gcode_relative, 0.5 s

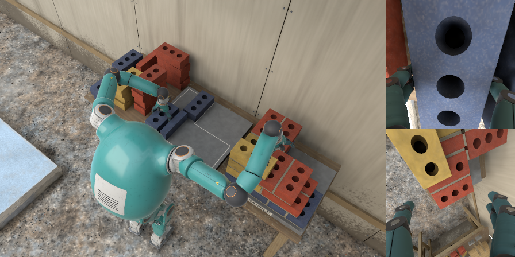R 308 -596 466, 26 -26 -93, 85 -39 35, 126, tips 0 -75 146, 12 74 147, -12 74 147. L 455 162 78, 2 8 -100, -12 -99 -8, 111, tips 0 65 145, 12 -63 147, -12 -63 147. Base. Camera -587 -616 1704, 53 28 -80, 51 -86 4

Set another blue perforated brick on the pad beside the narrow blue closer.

T2 G91 G1 X-0.9 Y-0.4 Z25.5 A-7.8 B1.3 C-0.1 S110.5
